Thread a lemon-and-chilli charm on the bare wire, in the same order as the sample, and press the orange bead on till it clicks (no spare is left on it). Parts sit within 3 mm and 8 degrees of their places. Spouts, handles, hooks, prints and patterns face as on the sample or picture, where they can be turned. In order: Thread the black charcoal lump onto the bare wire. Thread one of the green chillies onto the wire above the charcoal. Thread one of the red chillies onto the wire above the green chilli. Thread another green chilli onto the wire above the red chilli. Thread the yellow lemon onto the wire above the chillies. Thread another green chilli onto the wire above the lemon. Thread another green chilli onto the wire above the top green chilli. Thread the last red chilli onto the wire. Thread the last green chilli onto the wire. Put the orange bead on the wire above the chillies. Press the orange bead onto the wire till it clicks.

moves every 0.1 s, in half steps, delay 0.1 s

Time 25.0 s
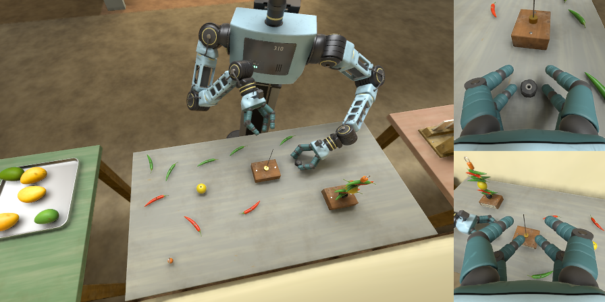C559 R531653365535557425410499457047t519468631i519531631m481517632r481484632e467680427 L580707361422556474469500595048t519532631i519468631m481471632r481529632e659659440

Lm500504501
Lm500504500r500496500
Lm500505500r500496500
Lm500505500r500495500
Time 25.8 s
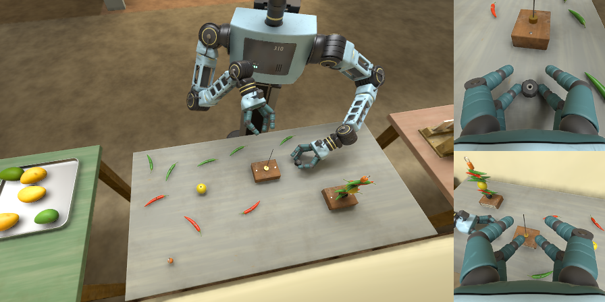C559 R531653365535557425410499457047t519468631i519531631m481517632r481484632e467680427 L580707361422556474469500595048t519532631i519468631m481480633r481522633e659659440

Rt500505500i500496500m500510499r500489499 L498498501r500494499
R497504503500494500500 L498484501
R495508504501486502500t500504500i500496500r500490499 L498466501
R493512503503474501500 L494438500
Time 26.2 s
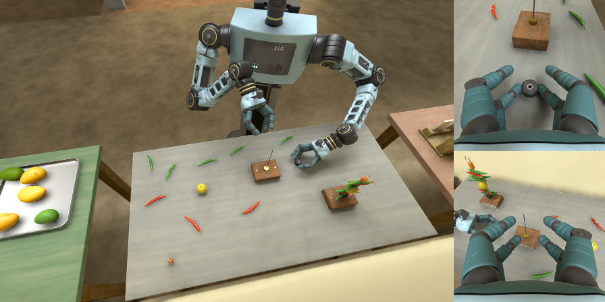C559 R531653366538557427412499453039t519473631i519528631m481526631r481474631e466680428 L580703361422556474469500595048t519532631i519468631m481480633r481521633e660657440

R489518504503466503500 L486412497
R487524505505460502500 L478392494
R484530509505458502500 L470384490
R479540511505456502500 L465382488
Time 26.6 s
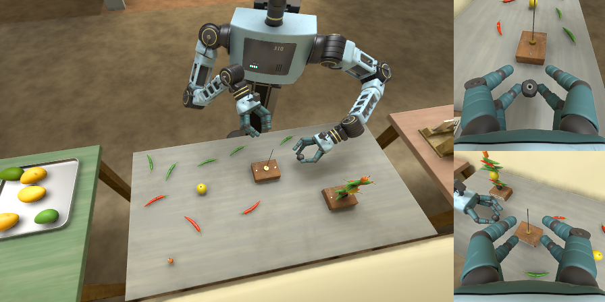C559 R530657366551559438423500436038t519473631i519527631m481527631r481473631e460680432 L577688360422557474468500595048t519532631i519468631m481480633r481521633e663652437

R471550514503458503500 L461380488
R461564520503458503500 L455380486
R448574525501458504500 L453384485
R437582532501458504500 L448394482e511396420
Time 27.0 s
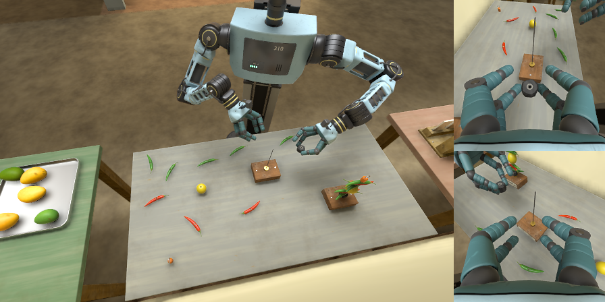C559 R524667370564562454442500418038t519473631i519527631m481527631r481473631e451680442 L570667357422557474469500595048t519532631i519468631m481480633r481521633e665643427

R434584533501460504500 L446408483
R437580532501460504500 L450436483
R445572529501462504500 L457464485
R459554521501470504500 L474486489
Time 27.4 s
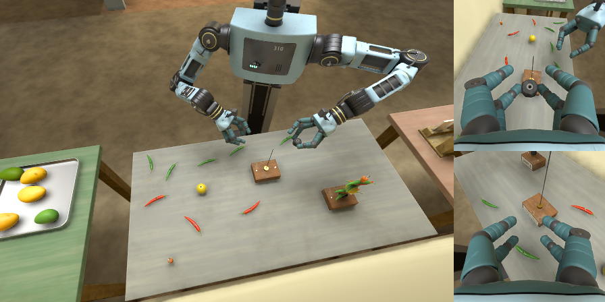C559 R513680376572563471463500407038t519473631i519527631m481527631r481473631e443677454 L561654354422557474469500595048t519532631i519468631m481480633r481521633e665618415

R474538515501478504500
R489520509 L497500499
R496510506
hold
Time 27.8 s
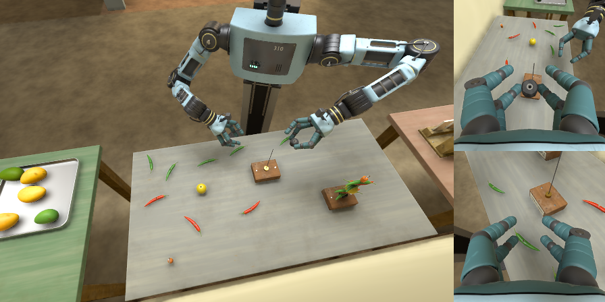C559 R510685378574564479473500404038t519473631i519527631m481527631r481473631e441676455 L559653353422557474469500595048t519532631i519468631m481480633r481521633e663613413

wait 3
L501502502
hold
R502502499
hold
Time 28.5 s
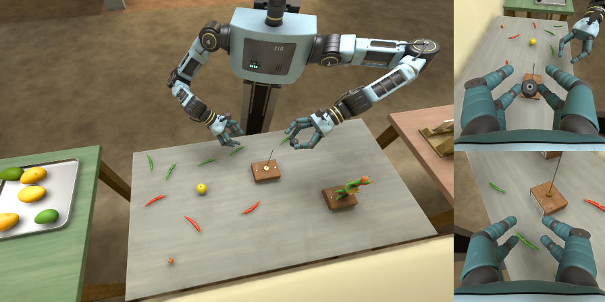C559 R510685378574564479473500404038t519473631i519527631m481527631r481473631e441676455 L559653354422557474469500595048t519532631i519468631m481480633r481521633e663613413

hold
hold
hold
L480498499
L457496496
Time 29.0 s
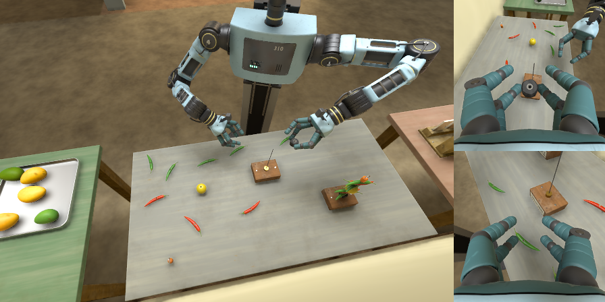C559 R510685377574564479472500404038t519473631i519527631m481527631r481473631e441676455 L559653353422556474469500595048t519532631i519468631m481480633r481521633e663612412

L432496491
L418498488
L423502490
L439506494
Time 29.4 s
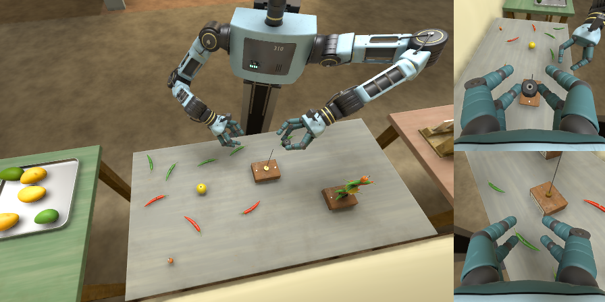C559 R510685377574564479472500404038t519473631i519527631m481527631r481473631e441676455 L548652351422557474469500595048t519532631i519468631m481480633r481521633e652596401

L462514498
L480520499
L494526500
L499528503
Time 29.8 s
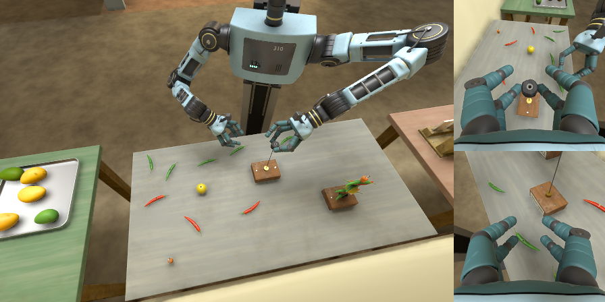C559 R510685377574564479472500404038t519473631i519527631m481527631r481473631e441676455 L541655351422557474469500595048t519532631i519468631m481480633r481521633e646592397

L501528502
L501530502
L501546502
L501568502
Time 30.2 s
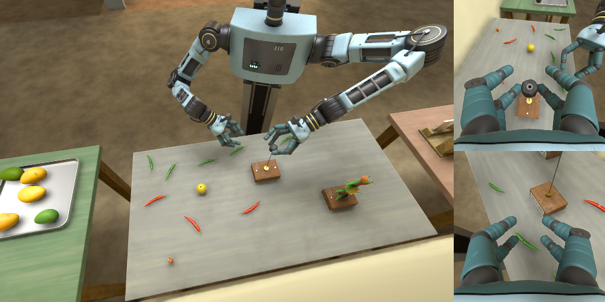C559 R510685377574564479472500404038t519473631i519527631m481527631r481473631e441676455 L541660351422556474469500595048t519532631i519468631m481480633r481521633e644593394

L501588502
L501600502
L501606502
L501608504
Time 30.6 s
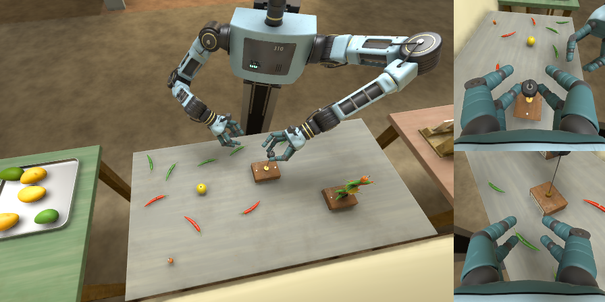C559 R510685377574564479472500404038t519473631i519527631m481527631r481473631e441676455 L541675351422556474469500595048t519532631i519468631m481480633r481521633e639597387

L501604504
L501598504
L501576502
L501552502
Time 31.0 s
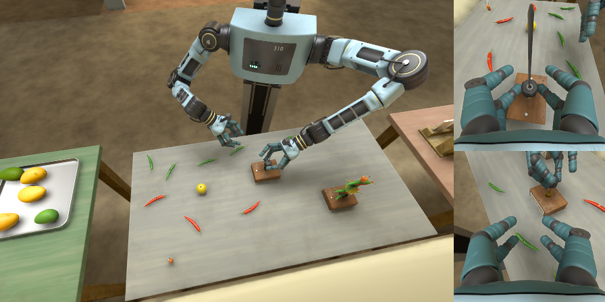C559 R510685377574564479472500404038t519473631i519527631m481527631r481473631e441676455 L541693351422556474469500595048t519532631i519468631m481480633r481521633e633606380

L501526502
hold
hold
L501502502
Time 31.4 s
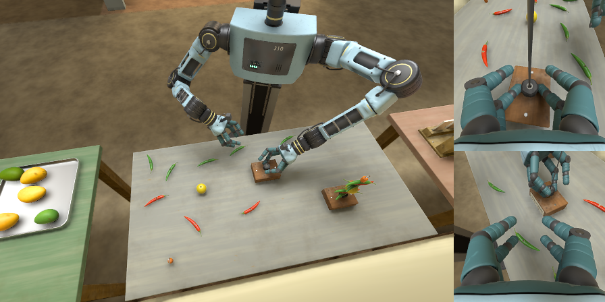C559 R510685377574564479472500404038t519473631i519527631m481527631r481473631e441676455 L541697351422556474469500595048t519532631i519468631m481480633r481521633e632608378

hold
R496502501 Lm500504499r500496499
R478506500500502500500 Lm500501500r500499500
R452508498499508498500 L501500502t500501500i500499500m500499500r500501500
R419512496499516496500 L501498502t500504500i500496500m500497500r500503500
